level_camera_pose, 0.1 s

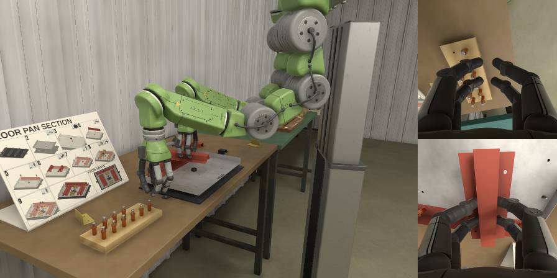R -78 394 1201, 0 100 1, -26 1 -96, 23, tips 18 -19 146, 18 20 146, -18 20 146, -18 -19 146. L -145 382 834, 0 100 0, 71 0 -70, 14, tips 19 15 146, 18 -15 147, -18 -14 146, -18 14 146. Base. Camera 1352, 1 27 96, 100 -2 0
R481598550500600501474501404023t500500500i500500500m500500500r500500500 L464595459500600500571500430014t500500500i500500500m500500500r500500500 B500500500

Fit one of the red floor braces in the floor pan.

R480599537500600500463499407008t500529485i500459476m500457474r500541475
